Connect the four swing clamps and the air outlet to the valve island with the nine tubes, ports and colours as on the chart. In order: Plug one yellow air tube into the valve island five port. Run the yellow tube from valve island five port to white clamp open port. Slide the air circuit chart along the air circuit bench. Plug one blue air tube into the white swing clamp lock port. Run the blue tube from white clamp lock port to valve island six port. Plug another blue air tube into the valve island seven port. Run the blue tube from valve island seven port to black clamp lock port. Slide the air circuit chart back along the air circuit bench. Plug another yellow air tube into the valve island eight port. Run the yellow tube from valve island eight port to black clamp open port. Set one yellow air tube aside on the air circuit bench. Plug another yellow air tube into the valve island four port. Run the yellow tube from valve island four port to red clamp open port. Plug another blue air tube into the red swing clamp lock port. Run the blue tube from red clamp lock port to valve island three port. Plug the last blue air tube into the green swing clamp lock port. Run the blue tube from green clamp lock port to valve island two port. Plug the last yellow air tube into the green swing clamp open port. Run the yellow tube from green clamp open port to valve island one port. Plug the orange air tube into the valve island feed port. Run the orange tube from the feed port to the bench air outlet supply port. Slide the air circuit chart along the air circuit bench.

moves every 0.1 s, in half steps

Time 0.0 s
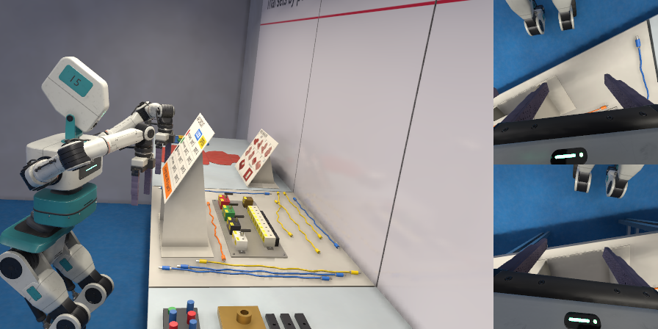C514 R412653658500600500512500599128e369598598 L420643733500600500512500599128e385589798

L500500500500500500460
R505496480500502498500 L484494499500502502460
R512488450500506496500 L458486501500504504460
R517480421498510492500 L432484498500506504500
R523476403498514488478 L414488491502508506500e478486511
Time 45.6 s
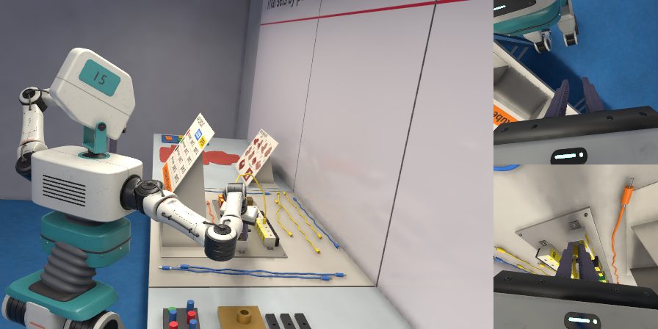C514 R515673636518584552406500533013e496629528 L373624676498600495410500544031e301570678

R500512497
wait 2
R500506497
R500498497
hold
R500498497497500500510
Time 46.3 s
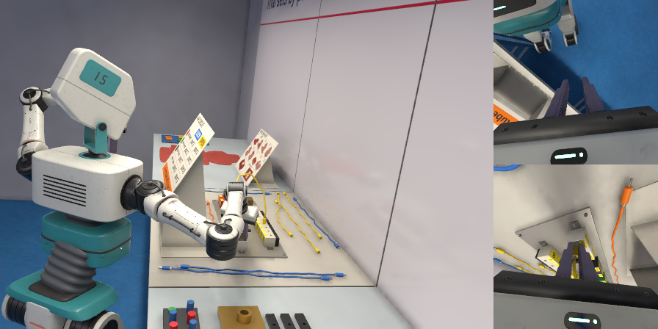C514 R515673636517585550406500533013e496629529 L374624676498600495410500544031e301570678

R500498497500500500508
hold
hold
hold
hold
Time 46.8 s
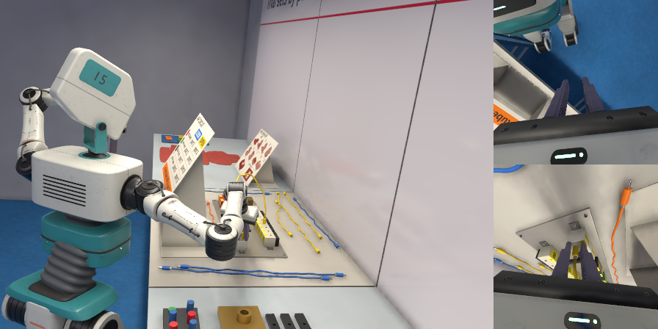C514 R515672636517585551406500533021e496629528 L373624676498600495410500544031e301570678

R500496500 L500498500500498500500
R496482486 L503480500496490502500
R490464472 L506460500490482505500
R489450464 L508454499485476505500
R489440461e487516491 L513456501482470505500
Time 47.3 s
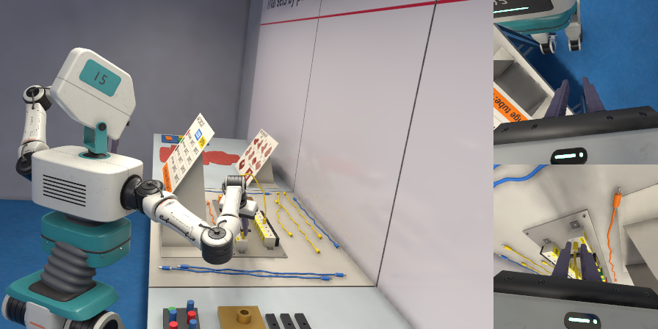C514 R513663630517584551406500533021e493630525 L375616676496599486405501530031e304568677

R487426457500502500500e490514494 L516466503482468505500
R487414457500504500500e500512500 L520476504480470504507
R493406462501504498500 L523492504479470503500
R500402476503504500500 L527504508479470503500
R514400499506502500500 L529512509479470500500e515510513
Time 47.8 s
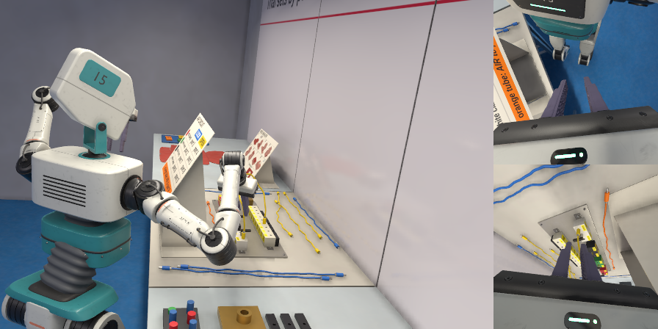C514 R512639621520583552407500536021e494631527 L381612678499594467400500501038e311568679

R527402518507502498507 L530516511480470498507e509512514
R535408536507504498500 L532518512479470497500e507516517
R543414548508504497500 L533518511479470497500
R546418554510504495500 L533518511480470496500
R549420554510506495504 L532520509480470493511
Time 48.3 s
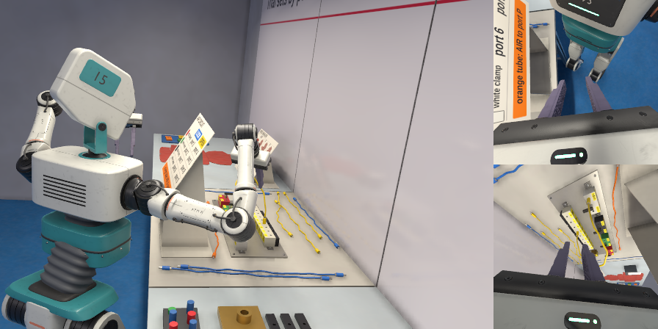C514 R523615632523578557408499539032e507621543 L390617680514586450404500473055e313573684

R557428556507512495500 L532526509481470491500
R566440558504518495500 L530530511483468493500
R575450558503524497500 L532536509483468493500
R577458552503526497500 L533540508484468491500
R570472545507524495500e504474544 L532546506485468490500e466524505
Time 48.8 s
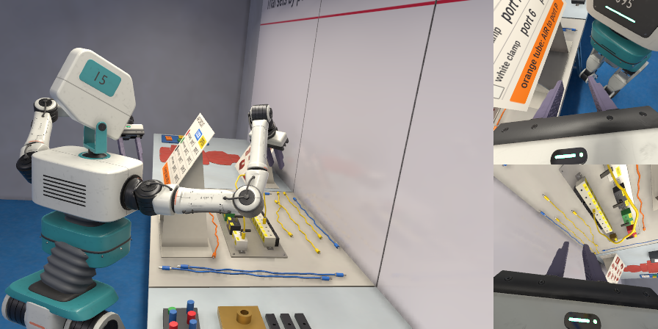C514 R541600647535576554416499554032e513610564 L399627683535575444416499446056e308581688

R556486533508518494500 L530550505486468488500
R532494515505512494500 L529554504488466489500
R512498505 L527560505488466489500
L527566505489466488500
L527570505491466486500e466536502
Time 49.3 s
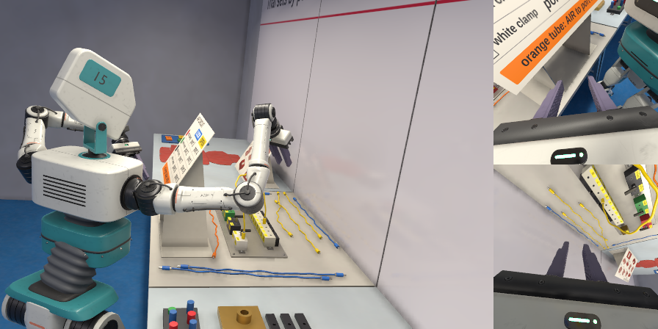C514 R547599650541574554420500560032e513608568 L407643684560564451437500422056e298590689

R500502500500500500500 L526570504492466488500
L526568504492466488500
L523564504493466486500
L520556507495466485500
L517544507495466485500
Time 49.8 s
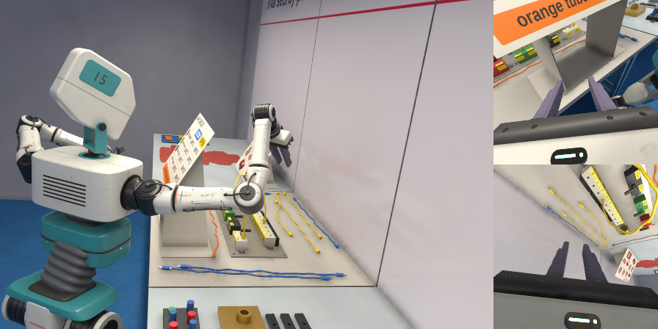C514 R547599650540574554420500560032e513608567 L413660685580552469464500407056e290600690

L515534508495466485500
L513524509496466483500
L511516509499466483500
L506508508499468483500
L505500510497468482500
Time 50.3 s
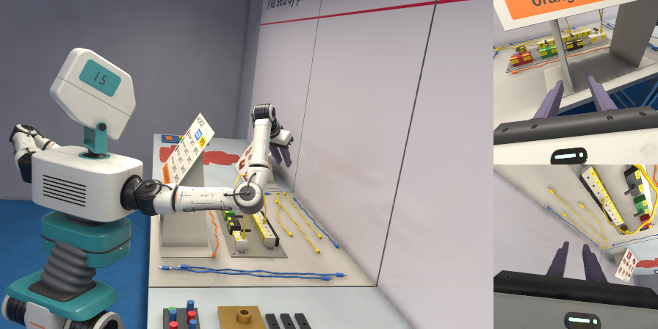C514 R547599650540574554420500560032e513608567 L416665687593538495495500400056e284610688

L505498510500468482500
L502496510502470483500
L501496508502474486500
L501496508502480489500e495544496
L500498503501490493500
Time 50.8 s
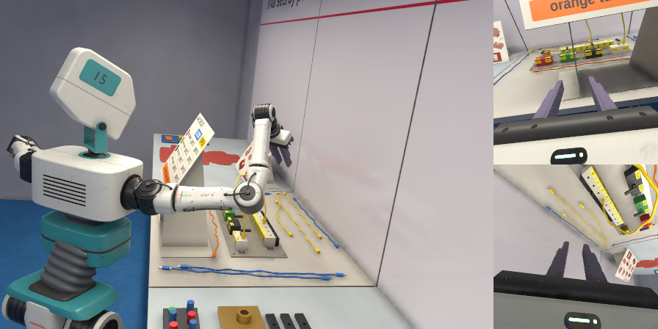C514 R547599650540574554420500560032e513608567 L417664689595525518518500402056e282621688

R500500500
L500500500
hold
L506502502
L529508507
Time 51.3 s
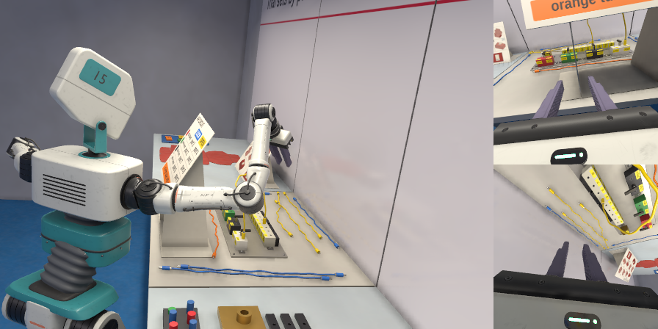C514 R547599650540574554420500560032e513608567 L418665690595524518519500402056e282623688

L553514509e562506536
L569518513e576508540
L573518514e582506537
L573518514
L572518515
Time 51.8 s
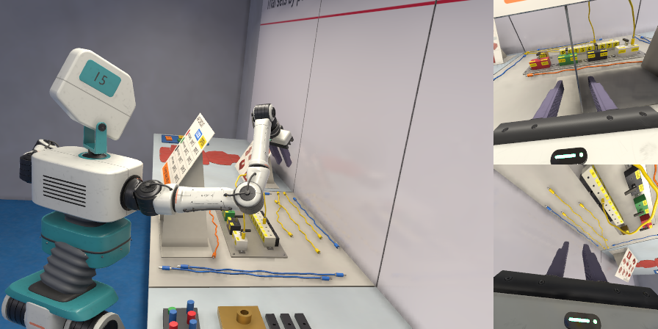C514 R547599650541574554420500560032e513608568 L437669693595524518518500402056e302625697

L568518514
L556516512
L532508506
hold
hold
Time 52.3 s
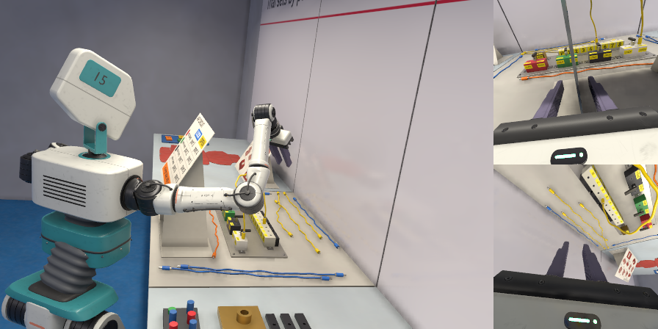C514 R547599650541574554420500560032e513608568 L446672695595524518518500402056e314628700

L500500500500500500460
L500500500500500500460
L500500500500500500460
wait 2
L500500500500500500460
hold
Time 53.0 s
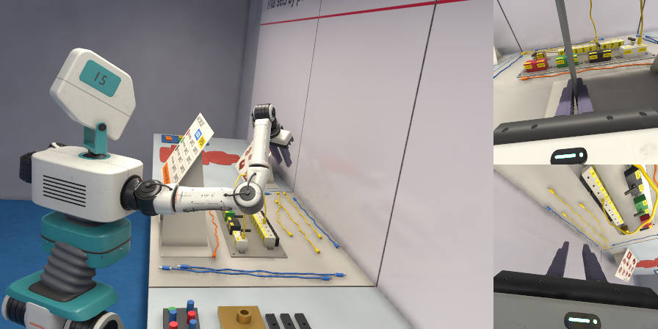C514 R547599650540574554420500560032e513608568 L446672695595524518519500402003e314628700

hold
hold
hold
L495498517
L493496539
L490496557
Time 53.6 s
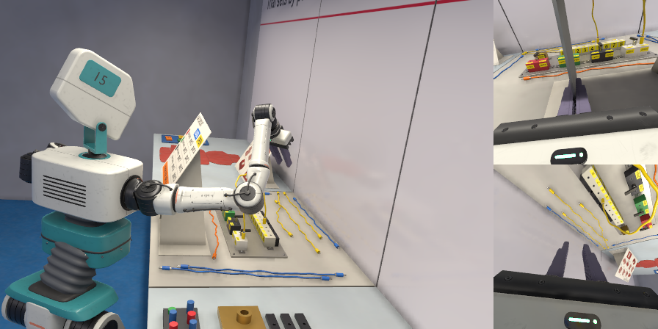C514 R547599650540574554420500560032e513608568 L446672697595524517518500402003e312628699

L487494566
L484496576
L484498585
L483498589
L482498590
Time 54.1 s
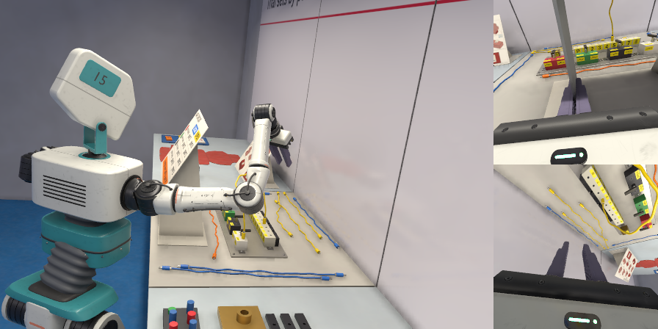C514 R547599650540574554420500560032e513608568 L442671720596525517517500401003e306633697

L482498588498494499500
L483498586
L484498587
L483498589
L483498589
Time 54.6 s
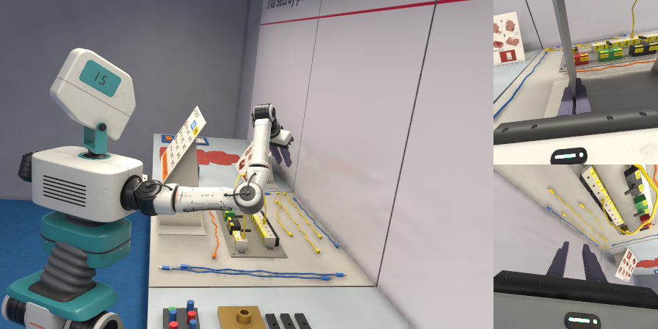C514 R547599650540574554420500560032e513608568 L437671744595524518518500402003e308642696

L483498586
L485498577
L487500566
L489502555
L493502544500498500540
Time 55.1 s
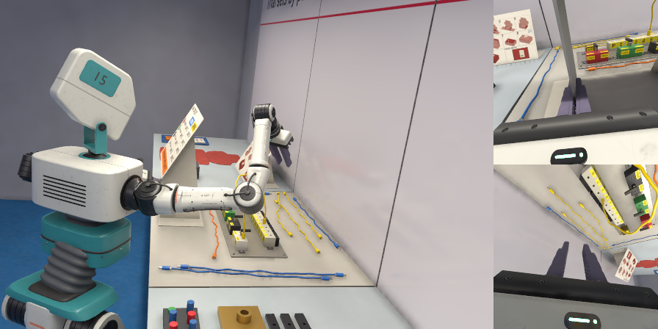C514 R547599650540574554420500560032e513608568 L433672763595524518519500402003e318644697

L496502526500500500540
L499500510500498500540
L499500502500498500540
L498504499500498500522
L500504500
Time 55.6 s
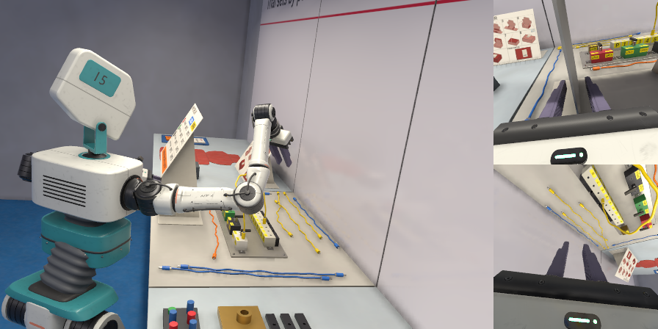C514 R547599650540574554420500560032e513608568 L433672766595524518519500402043e321644697

L496500499500500500500
L474494493
L448488489
L431484487
L424480486
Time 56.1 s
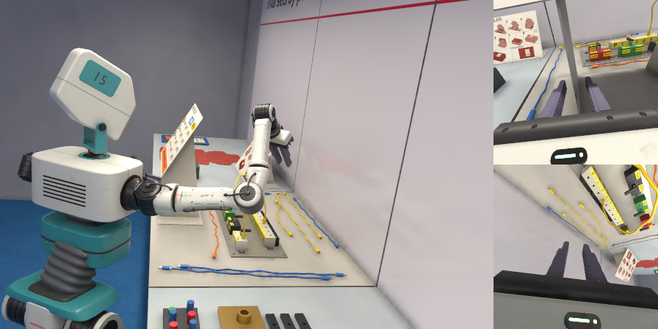C514 R547599650540574554420500560032e513608568 L423670765595524519519500402044e310644696

L423480485
L424480484e431480482
L434482484
L445486489
L470494495
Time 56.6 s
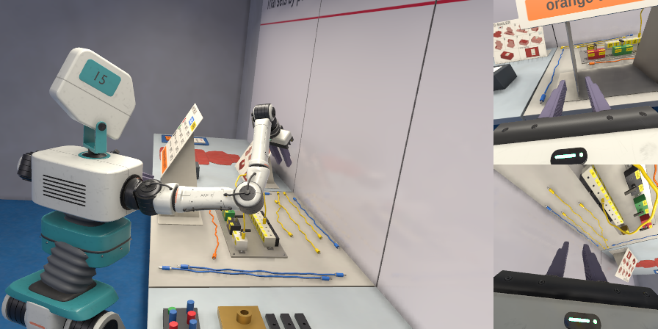C514 R547599650540574554420500560032e513608567 L404665761595524519519500402044e292640691

L491498498
hold
hold
R479520484497500503500
R455542469495502503500
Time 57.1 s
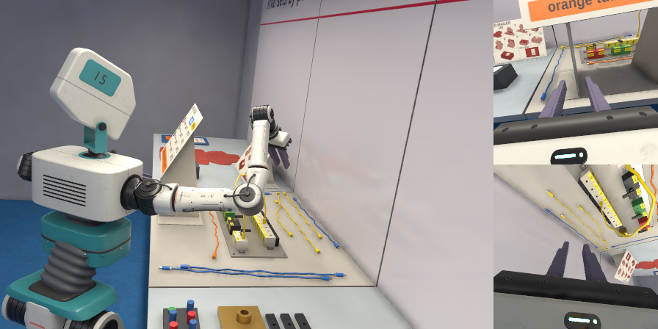C514 R544602648540575553420500560032e513609566 L403664761595524518519500402044e292639690

R439556457493504505500
R429564454491504508500
R425570458488504511500
R423574464487504512500
R418576478484504515500
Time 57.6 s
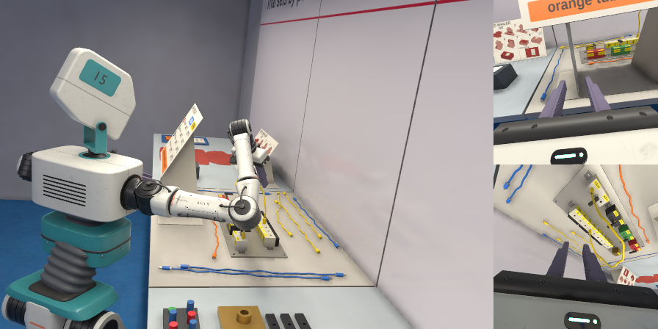C514 R524620637537582544423500564032e511616554 L403664761595524518519500402044e292639690

R414578491480504517500
R414576507476504521500
R415574521475506523500
R418570527473506524500
R419566525475506526500
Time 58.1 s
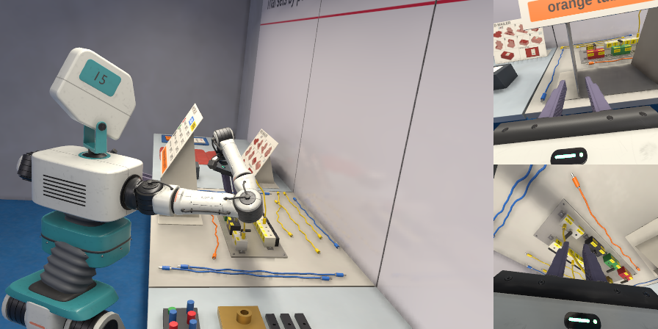C514 R501640641521595522427500568032e513614564 L403664761595524518519500402044e292639690

R424558513473508527500e507488559
R430550497473510527500
R438538480476512527500
R442534463476512527500
R448526447476512527500
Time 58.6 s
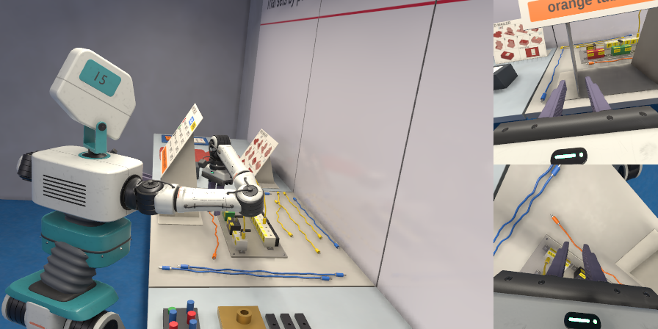C514 R484652636497600498434500575032e515613575 L403664761595524518519500402044e292639690

R456518435476512527500
R457514428479514527500
R458514426481514528500
R458512426479514530500
R458510426479514530500
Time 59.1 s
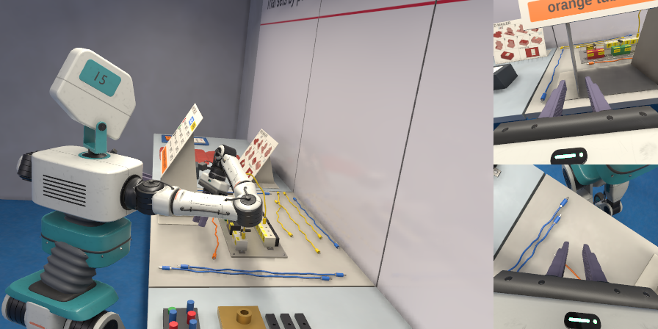C514 R472656617470593481445500583032e513617563 L403664761595524518519500402044e292639690

R458510426479514530500
R457512428481514531500
R459510429484514531500
R459510429484514531500e469510423
R459518435484514531500e464512429 Le502502501
